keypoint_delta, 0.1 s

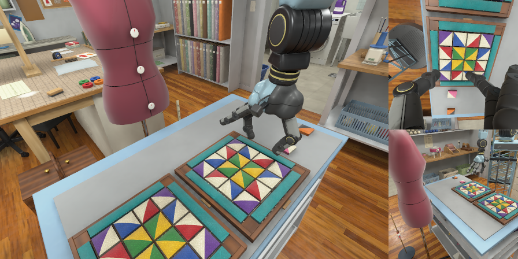R 175 351 426, -6 100 5, -67 -8 74, 59, tips 0 -42 176, 30 122 159, 0 40 179, -30 125 157. Base. Camera 563, -3 58 81, 100 5 0

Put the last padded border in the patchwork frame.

R482467514506499494500502501t500500500i500503497m500500500r500499500 B500500500
